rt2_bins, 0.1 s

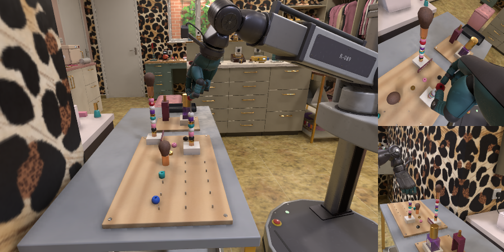R 670 0 163, 25 26 -93, 6 -97 -25, 0, tips 18 34 104, 19 61 105, 7 33 70, -8 29 64, -17 31 56. Base. Camera 808 599 316, -20 -91 -35, -98 22 -2

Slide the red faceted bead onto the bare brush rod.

0 128 128 121 128 128 128 255 128 127 129 128 130 130 128 128 128 128 128 128 128 128 128 128 128 128
